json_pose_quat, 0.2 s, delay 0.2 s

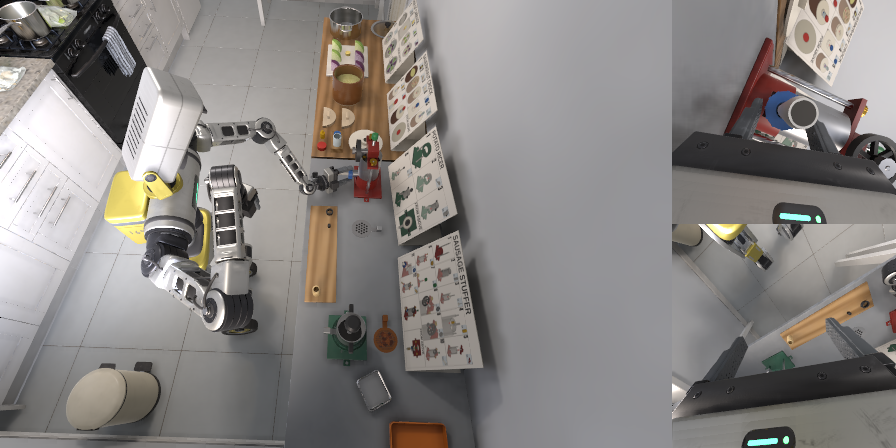R 260 -120 380, 0 1 -100, 50 87 1, 110. L 647 260 67, 94 34 -11, 4 20 98, 58. Base. Camera 436 -575 1161, 9 47 -88, 99 -14 3
{"right": {"position": [0.260, -0.120, 0.380], "rotation": [0.000, 0.258, 0.966, 0.003], "gripper": 0.110}, "left": {"position": [0.647, 0.260, 0.067], "rotation": [0.431, 0.372, 0.644, 0.511], "gripper": 0.058}, "base": [0.000, 0.000, 0.000]}

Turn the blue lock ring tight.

{"left": {"position": [0.648, 0.262, 0.067], "rotation": [0.462, 0.325, 0.710, 0.421]}}
